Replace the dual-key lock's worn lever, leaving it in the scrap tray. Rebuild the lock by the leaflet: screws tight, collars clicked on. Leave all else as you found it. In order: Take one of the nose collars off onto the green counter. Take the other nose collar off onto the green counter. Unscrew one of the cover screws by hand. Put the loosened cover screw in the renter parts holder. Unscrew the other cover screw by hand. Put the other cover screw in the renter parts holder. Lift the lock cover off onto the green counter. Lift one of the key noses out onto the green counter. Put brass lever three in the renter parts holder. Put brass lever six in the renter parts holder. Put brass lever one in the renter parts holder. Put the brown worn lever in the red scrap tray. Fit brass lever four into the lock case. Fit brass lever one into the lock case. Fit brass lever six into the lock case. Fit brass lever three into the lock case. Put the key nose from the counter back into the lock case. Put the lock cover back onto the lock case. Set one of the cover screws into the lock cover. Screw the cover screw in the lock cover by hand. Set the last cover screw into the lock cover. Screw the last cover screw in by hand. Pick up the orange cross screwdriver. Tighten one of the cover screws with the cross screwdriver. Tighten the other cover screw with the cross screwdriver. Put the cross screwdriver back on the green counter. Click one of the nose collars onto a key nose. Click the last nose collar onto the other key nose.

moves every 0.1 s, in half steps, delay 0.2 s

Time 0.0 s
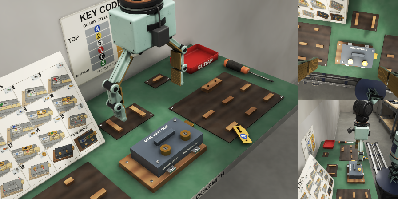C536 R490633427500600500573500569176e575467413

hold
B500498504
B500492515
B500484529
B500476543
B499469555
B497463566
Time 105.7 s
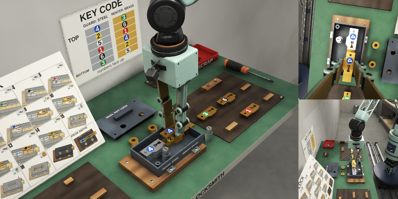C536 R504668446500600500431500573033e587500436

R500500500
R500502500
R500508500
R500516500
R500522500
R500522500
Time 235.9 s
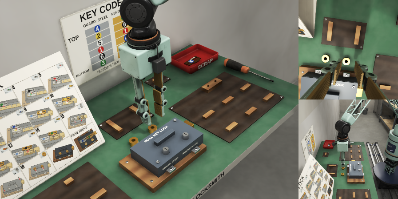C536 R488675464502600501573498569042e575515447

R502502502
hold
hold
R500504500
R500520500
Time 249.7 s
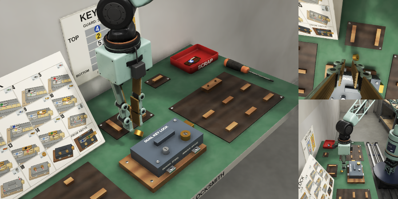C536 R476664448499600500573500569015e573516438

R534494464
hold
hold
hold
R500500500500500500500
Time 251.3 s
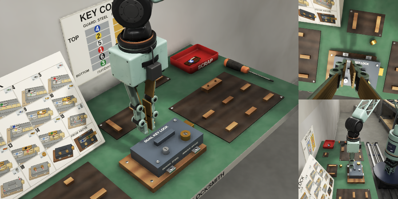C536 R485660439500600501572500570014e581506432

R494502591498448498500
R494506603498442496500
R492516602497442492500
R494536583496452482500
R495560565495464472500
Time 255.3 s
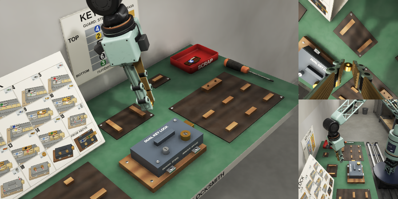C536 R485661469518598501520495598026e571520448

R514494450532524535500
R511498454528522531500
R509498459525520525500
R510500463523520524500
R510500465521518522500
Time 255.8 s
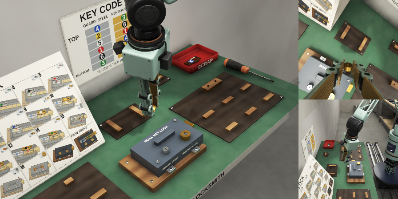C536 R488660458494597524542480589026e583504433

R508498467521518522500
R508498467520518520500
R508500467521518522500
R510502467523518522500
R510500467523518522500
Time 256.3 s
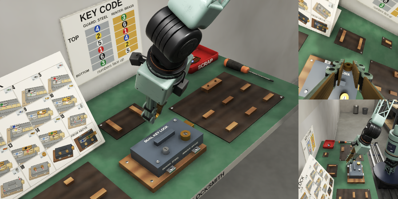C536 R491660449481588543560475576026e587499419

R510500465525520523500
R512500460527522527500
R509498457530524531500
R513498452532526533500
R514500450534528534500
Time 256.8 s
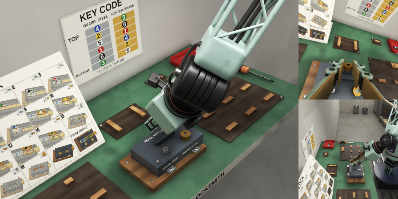C536 R494660438471569567579478557026e584505397

R514500448536528536500
R514500448536528536500
R515502452536528534500
R515512458531524529500
R511532473522516520500
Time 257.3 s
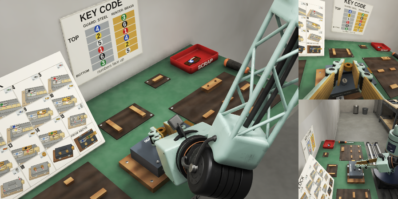C536 R497659426472541587594492534026e577520377

R507538487513508511500
R502530500504504504500
R502514500
hold
hold
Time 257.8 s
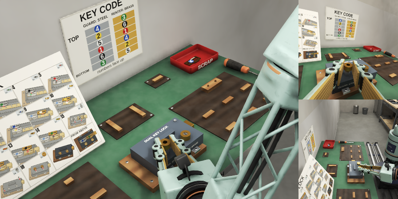C536 R498666421478525594597500523026e569541365

hold
hold
hold
R500504502
R500508502
R498510502
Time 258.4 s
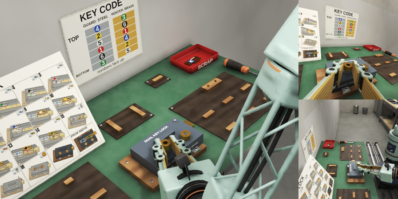C536 R498666421478526594597500523026e569540365

R500510500
R500512500
R500512500
R500512500
hold
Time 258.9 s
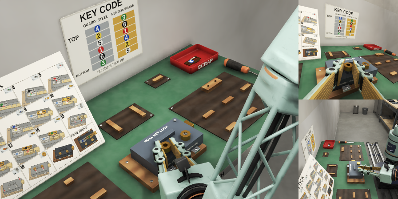C536 R498669421478526594597500523026e568543364

hold
R500500500500500500514
hold
hold
hold
hold
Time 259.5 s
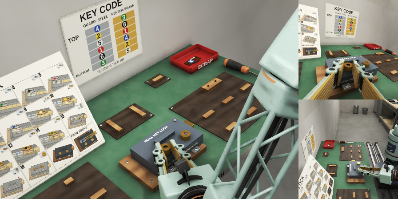C536 R498670421478526594597500523030e567543364

R500486500
R500466500
R500458500494498499500
R500468502485494494472
R500482504474490485500
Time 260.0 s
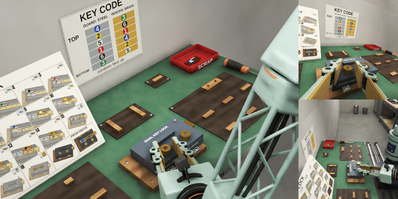C536 R498665421478526594597500523040e570538365

R499494506461486478500
R499498508451484474500
R499498508446482472500
R499498506446482472500
R499498506447482474500
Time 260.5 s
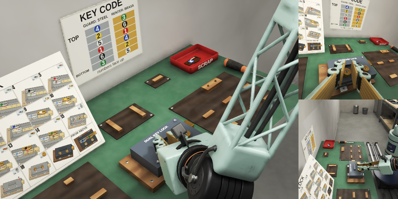C536 R498662423474555579593492535012e581514381

R497498506449484476500
R499496506455484477500
R496500502459486479500
R498500504459488481500
R498500504461488480500
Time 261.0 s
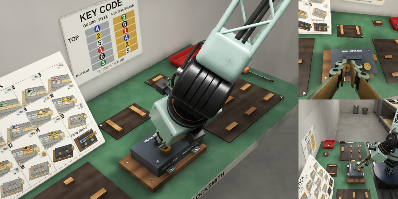C536 R498662424480584550585490551012e589500398

R496498504462488482500
R498498504464488482500
R499498506464486482500
R498502504464488482500
R496512502472492487500
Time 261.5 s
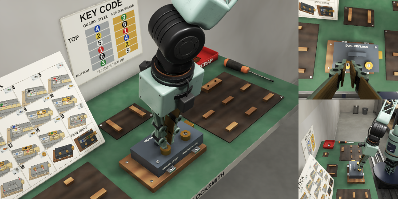C536 R498661425492598517577495564012e589497418

R498520500483496492500
R500516498492498497500
hold
hold
hold
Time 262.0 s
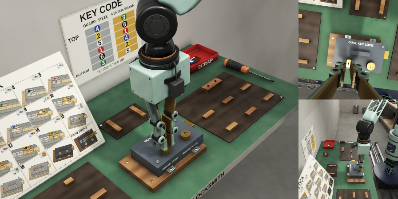C536 R497664425500600500573500569012e585501424

R502512500
R502524500
R500530500
R498526500
R498528500
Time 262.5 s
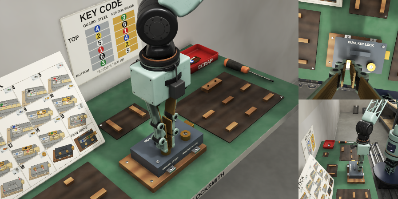C536 R498666426500600500573500569012e584502425

hold
hold
R498510500
R498496500500500500524
R500492500
hold
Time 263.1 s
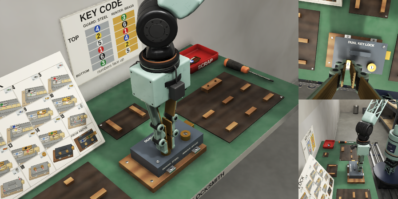C536 R498666425500600500573500569012e584502425

hold
hold
hold
R498502500
R498512500
R500522500500500500476
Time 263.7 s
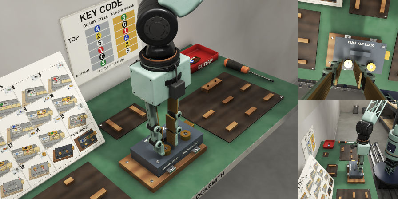C536 R498665425500600500573500569036e585501425

R500518500
hold
hold
hold
hold
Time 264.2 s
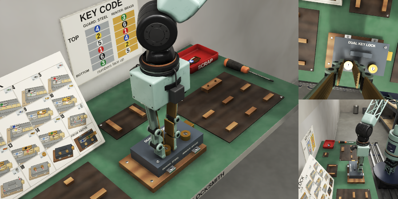C536 R497668426500600500573500569027e583503425

hold
hold
R500498500
R500496500
hold
hold
R500496500500500500515
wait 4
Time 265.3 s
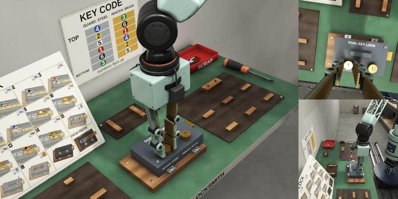C536 R497668426500600500573500569034e583503425

hold
R502492500
R500474500
R504446500
R512418501
R526402499500500500540
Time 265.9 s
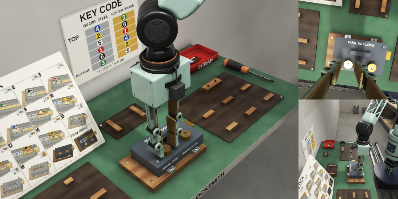C536 R497664425500600500573500569041e587500425

R538400500500500498540
R546402499500500498540
R550402500500500498535
R546414501
R534436500
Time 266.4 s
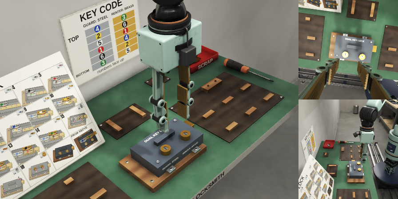C536 R505642425499600500573501569069e601487425

R520464500
R510486499
R500498500
hold
hold
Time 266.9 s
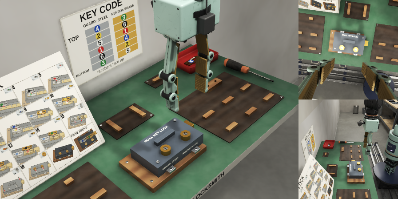C536 R513627425499600500573501569089e613479424

hold
hold
hold
hold
hold
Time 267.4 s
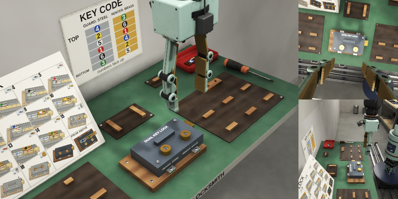C536 R512627425500600500573500569089e612479424

hold
hold
hold
hold
hold
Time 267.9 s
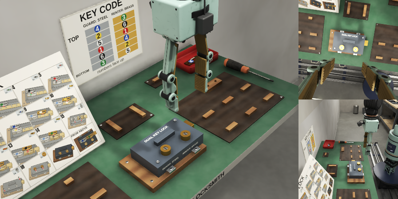C536 R512627425500600500573500569089e612479424

done
